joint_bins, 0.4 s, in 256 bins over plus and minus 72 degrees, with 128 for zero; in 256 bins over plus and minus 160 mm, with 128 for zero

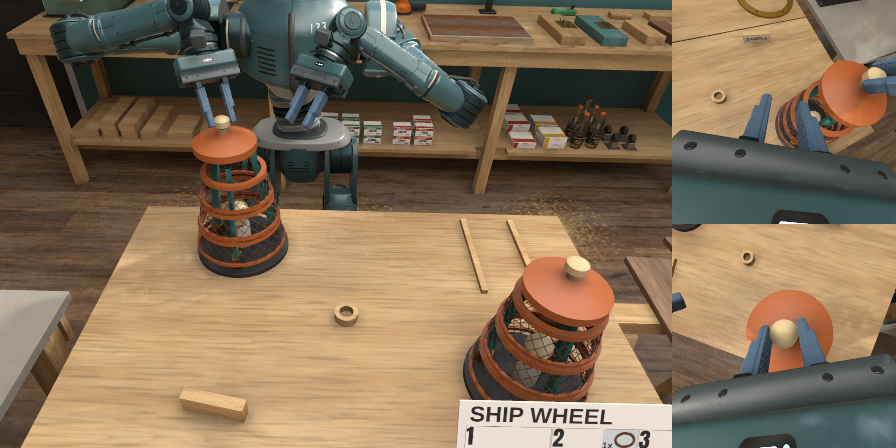R joints 101 47 -73 121 -93 85 46, 443 -114 334, 46 26 -85, 50 -87 0, 31. L joints 77 32 -52 128 -121 91 48, 447 39 339, 64 -42 -65, -55 -83 0, 30. Torso joints 489. Base. Camera 1286 109 766, -77 1 -63, -1 100 2

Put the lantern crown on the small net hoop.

126 127 123 131 123 123 131 0 128 128 128 128 128 128 128 70 128 128 128 128
